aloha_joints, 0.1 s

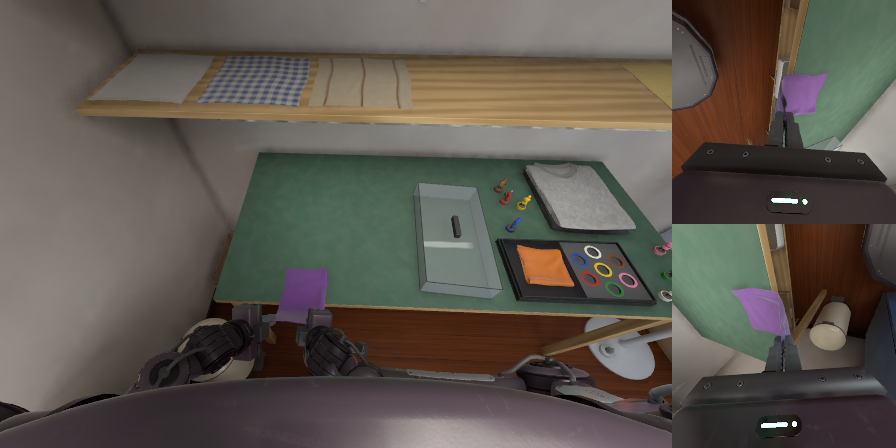R joints 15 24 -89 105 34 -61 -29, 313 67 120, 51 26 -82, -86 11 -50, 3. L joints -40 32 -10 121 -19 -36 -41, 323 170 119, 48 -29 -82, 87 4 50, 3. Torso joints 901. Base. Head 0 54. Camera 123 2 822, 58 0 -81, 0 -100 0
[-0.691, 0.564, -0.167, 2.106, -0.336, -0.632, -0.715, 0.03, 0.258, 0.417, -1.551, 1.836, 0.586, -1.063, -0.510, 0.03, 0.901, 0.000, 0.000, 0.000, 0.002, 0.950]

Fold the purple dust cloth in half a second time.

[-0.560, 0.533, -0.187, 2.058, -0.410, -0.691, -0.662, 0.05, 0.213, 0.428, -1.354, 1.824, 0.349, -1.046, -0.459, 0.05, 0.901, 0.000, 0.000, 0.000, 0.004, 0.951]
